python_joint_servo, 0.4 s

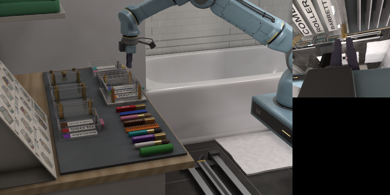R joints 30 54 -16 66 -1 70 -68, 581 -400 114, 6 1 -100, -1 -100 -1, 10. Torso joints 505. Base. Camera 966 1194 665, -25 -88 -39, -96 28 -1
arm.servo_j([0.532, 0.942, -0.283, 1.155, -0.015, 1.230, -1.191])
arm.gripper.move(0.010)
torso.move(0.505)
base.move(0.000, 0.000, 0.000)

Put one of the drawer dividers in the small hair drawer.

arm.servo_j([0.590, 1.131, -0.292, 0.862, -0.089, 1.394, -1.223])
arm.gripper.move(0.009)
